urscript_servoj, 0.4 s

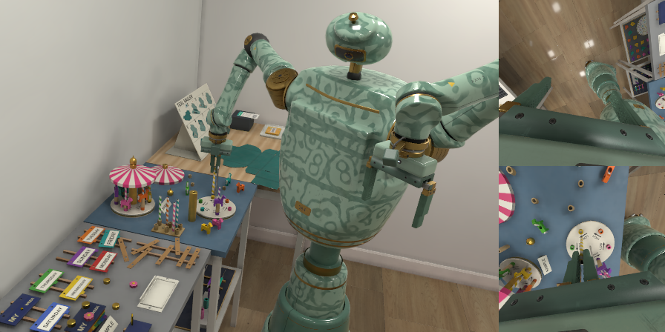R joints 57 120 -119 122 76 -35 -25, 62 -527 151, 1 0 -100, -70 72 -1, 7. L joints 9 140 0 125 161 -83 47, 300 350 503, 0 0 -100, 0 -100 0, 110. Torso joints 466. Base. Camera 1086 779 948, -61 -67 -42, -76 64 11
servoj([1.0032, 2.0900, -2.0773, 2.1292, 1.3295, -0.6191, -0.4298]) # right
rq_move(238) # right
servoj([0.1593, 2.4456, 0.0033, 2.1829, 2.8148, -1.4498, 0.8230]) # left
rq_move(0) # left
set_torso([0.466])
set_base([0.000, 0.000, 0.0000])

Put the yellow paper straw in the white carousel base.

servoj([1.0097, 2.0758, -2.0916, 2.1195, 1.3104, -0.6126, -0.4121]) # right
rq_move(236) # right
set_base([0.000, 0.000, 0.0001])
